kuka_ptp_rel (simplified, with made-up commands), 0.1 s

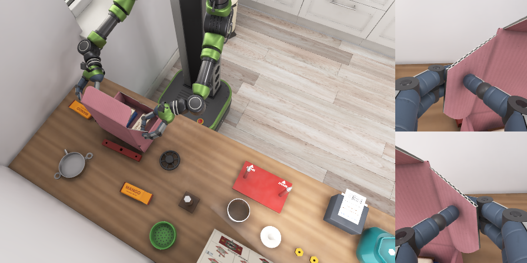R joints 11 -8 83 93 -63 -8, 580 -160 1010, 97 21 -14, 21 -98 -4, 3, tips 0 -11 143, 12 7 144, -12 11 145. L joints 12 -5 80 91 -68 -8, 589 161 1009, 95 -28 -14, -27 -96 4, 5, tips 0 11 143, 12 -9 145, -12 -14 145. Torso joints 799. Base. Camera 808 585 1965, -31 -23 -92, -49 87 -5

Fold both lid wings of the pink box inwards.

R: GRIP(0.0)
L: GRIP(0.0)
